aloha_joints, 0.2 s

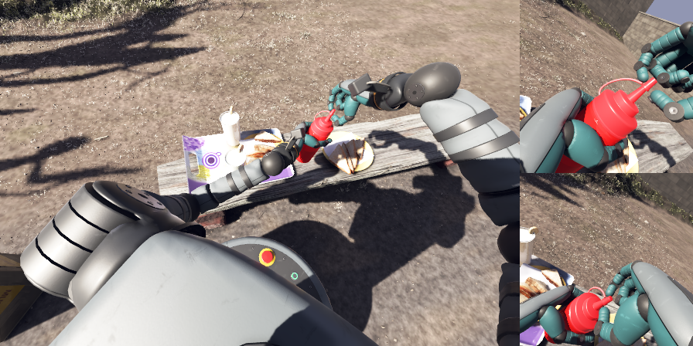R joints 79 18 -68 81 -111 59 -157, 539 72 455, 1 25 -97, 77 62 17, 8, tips 17 30 107, 18 63 108, 6 43 74, -10 40 66, -21 39 60. L joints 13 23 -30 108 -16 -37 119, 547 66 370, 63 -72 -30, -76 -65 -5, 24, tips 23 -23 122, 20 -65 124, 5 -58 124, -13 -65 121, -28 -84 110. Torso joints 160. Camera 111 36 786, 43 27 -86, 53 -85 0
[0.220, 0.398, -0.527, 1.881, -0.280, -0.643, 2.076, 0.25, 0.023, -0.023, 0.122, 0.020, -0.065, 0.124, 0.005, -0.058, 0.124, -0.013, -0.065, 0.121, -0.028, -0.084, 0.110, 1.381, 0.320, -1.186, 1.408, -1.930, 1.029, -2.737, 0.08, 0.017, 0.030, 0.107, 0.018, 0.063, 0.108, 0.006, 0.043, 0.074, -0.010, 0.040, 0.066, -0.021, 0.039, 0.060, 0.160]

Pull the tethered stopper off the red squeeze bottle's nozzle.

[0.176, 0.292, -0.460, 1.791, -0.399, -0.467, 2.145, 0.09, 0.026, -0.056, 0.111, 0.020, -0.043, 0.117, 0.005, -0.052, 0.121, -0.013, -0.063, 0.120, -0.028, -0.084, 0.110, 1.415, 0.303, -1.232, 1.452, -2.034, 1.066, -2.692, 0.08, 0.018, 0.030, 0.107, 0.019, 0.062, 0.108, 0.006, 0.044, 0.074, -0.010, 0.040, 0.066, -0.022, 0.039, 0.059, 0.160]
